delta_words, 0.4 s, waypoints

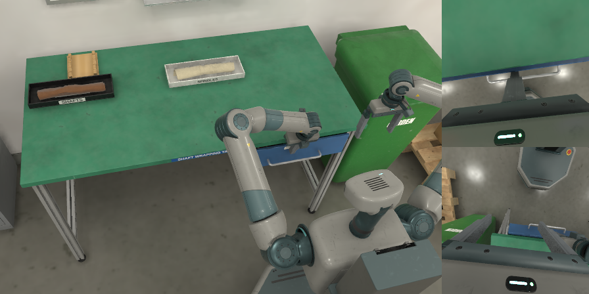R 645 1186 994, 0 100 -1, -97 -1 -24, 127. L 373 1390 1046, -6 97 23, 97 0 24, 0. Base. Camera 2195, 4 80 60, 100 -5 0

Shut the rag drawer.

R up 1 tipaway 0 open 1 L left 3 up 2 away 13 tipaway 0 B499500500
